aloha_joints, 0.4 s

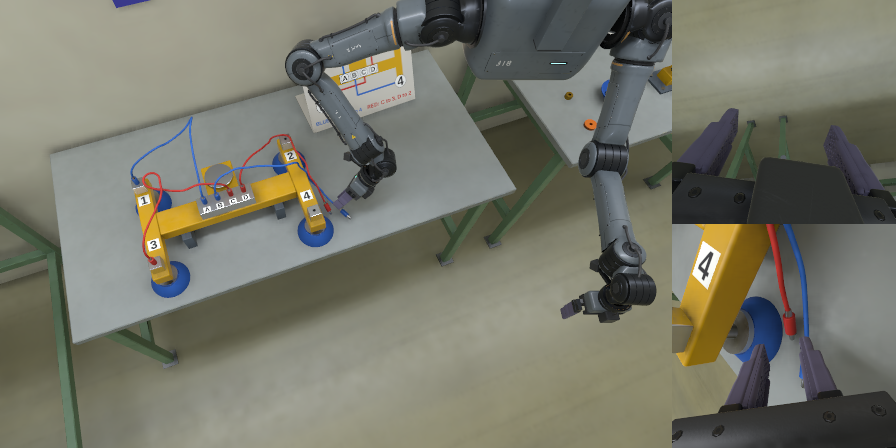R joints -7 70 -56 116 -15 -81 24, 222 -463 69, 19 -60 -77, -82 33 -46, 34. L joints 35 -4 -7 64 4 -99 3, 618 177 179, 0 0 -100, 0 -100 0, 94. Torso joints 577. Base. Camera 911 -497 1335, -43 1 -90, 1 100 1
[0.609, -0.067, -0.118, 1.120, 0.075, -1.733, 0.060, 1.00, -0.118, 1.230, -0.984, 2.025, -0.262, -1.408, 0.423, 0.36, 0.577, 0.000, 0.000, 0.000]

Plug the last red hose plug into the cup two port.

[0.609, -0.067, -0.117, 1.120, 0.075, -1.733, 0.060, 1.00, -0.088, 1.232, -1.028, 2.015, -0.241, -1.395, 0.422, 0.36, 0.577, 0.000, 0.000, 0.000]
